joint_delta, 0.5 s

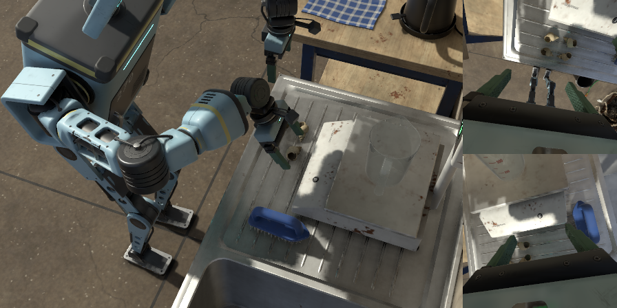R joints 124 23 -101 96 -106 74 -104, 587 -76 178, 51 2 -86, 1 -100 -2, 98. L joints 134 30 -100 95 -68 91 -117, 481 132 243, 0 0 -100, 0 -100 0, 110. Torso joints 465. Camera 811 -888 1397, -25 51 -83, 93 37 -5

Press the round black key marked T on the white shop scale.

R507500502506505510501512
